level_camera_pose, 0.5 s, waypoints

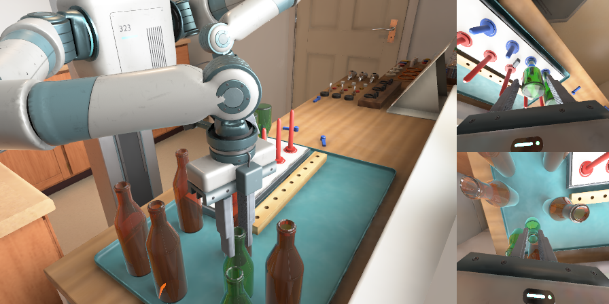R -4 369 381, 0 100 0, 79 0 62, 26. L 45 353 828, 31 95 8, -23 -1 97, 75. Base. Camera 498, -2 47 88, 100 5 0
R499592345500600500579500562026 L511588457531595508477499597075 B500500500

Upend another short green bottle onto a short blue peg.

R501552350532588535566452558016 L521559455498593464472534590088
